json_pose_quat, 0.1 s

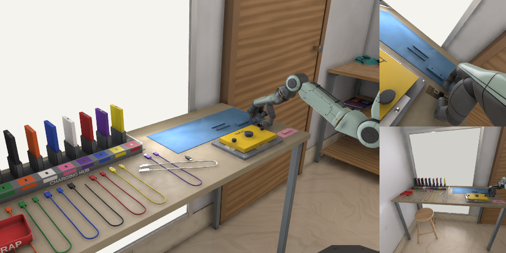R 432 -392 808, 6 -6 -100, 68 -73 8, 14, tips 22 33 129, 23 79 130, 8 53 90, -13 48 80. Base. Camera 767 991 1388, -2 -92 -39, -100 1 1
{"arm": {"position": [0.432, -0.392, 0.808], "rotation": [0.037, 0.930, 0.365, 0.017], "gripper": 0.014, "thumb": [0.022, 0.033, 0.129], "index": [0.023, 0.079, 0.130], "middle": [0.008, 0.053, 0.090], "ring": [-0.013, 0.048, 0.080]}, "base": [0.000, 0.000, 0.000]}

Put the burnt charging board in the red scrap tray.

{"arm": {"position": [0.432, -0.392, 0.803], "thumb": [0.023, 0.033, 0.129], "index": [0.023, 0.080, 0.131]}}
